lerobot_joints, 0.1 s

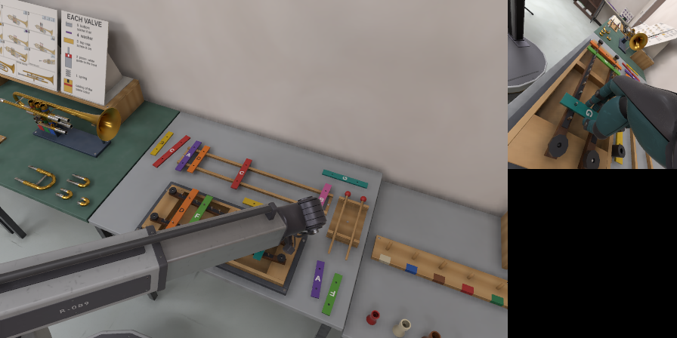R joints 21 76 252 29 -99 -128, 667 -150 62, 0 0 -100, -27 96 0, 19, tips 14 30 122, 24 63 123, 6 65 122, -8 29 64, -17 31 56. Torso joints 701. Base. Camera 263 -474 1000, 48 43 -76, 68 -74 1
{"j1.pos": 20.9, "j2.pos": 75.8, "j3.pos": 252.1, "j4.pos": 29.2, "j5.pos": -98.9, "j6.pos": -128.0, "grip.pos": 20, "thumb_x.pos": 13.8, "thumb_y.pos": 30.0, "thumb_z.pos": 121.9, "index_x.pos": 24.0, "index_y.pos": 63.0, "index_z.pos": 122.9, "middle_x.pos": 6.0, "middle_y.pos": 64.7, "middle_z.pos": 122.0, "ring_x.pos": -7.7, "ring_y.pos": 28.9, "ring_z.pos": 64.5, "little_x.pos": -16.6, "little_y.pos": 30.7, "little_z.pos": 56.3, "t1.pos": 701.0, "forward.pos": 0.0, "left.pos": 0.0, "turn_left.pos": 0.0}

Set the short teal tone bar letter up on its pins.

{"j1.pos": 20.9, "j2.pos": 75.8, "j3.pos": 252.2, "j4.pos": 29.2, "j5.pos": -99.0, "j6.pos": -128.0, "grip.pos": 22, "thumb_x.pos": 13.9, "thumb_y.pos": 29.4, "thumb_z.pos": 121.8, "index_x.pos": 23.9, "index_y.pos": 63.7, "index_z.pos": 122.9, "middle_x.pos": 5.9, "middle_y.pos": 65.4, "middle_z.pos": 121.8, "ring_x.pos": -8.7, "ring_y.pos": 28.9, "ring_z.pos": 64.5, "little_x.pos": -16.0, "little_y.pos": 30.7, "little_z.pos": 56.8, "t1.pos": 701.1, "forward.pos": 0.0, "left.pos": -0.1, "turn_left.pos": 0.0}
